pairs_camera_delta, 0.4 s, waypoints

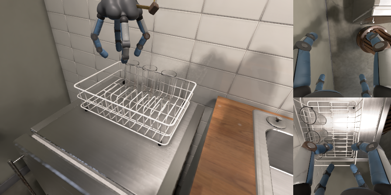R -86 -156 539, -7 81 58, -96 11 -27, 88, tips 0 -54 179, 53 0 179, 0 54 179, -54 0 179. L -739 -99 293, -7 82 57, 96 -11 27, 195, tips 0 110 179, 110 0 179, 0 -110 179, -110 0 179. Camera 1309, 7 -81 -58

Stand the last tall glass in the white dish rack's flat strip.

R: position x=-2 y=+2 z=-5 rotation rx=-0.4 ry=-0.1 rz=+0.0 grip=+1 thumb thumb_x=+0 thumb_y=+0 thumb_z=+0 index index_x=+1 index_y=+0 index_z=-1 middle middle_x=+0 middle_y=+0 middle_z=+0 ring ring_x=+0 ring_y=+0 ring_z=+0 | L: position x=+0 y=+0 z=+0 rotation rx=+0.1 ry=+0.0 rz=+0.0
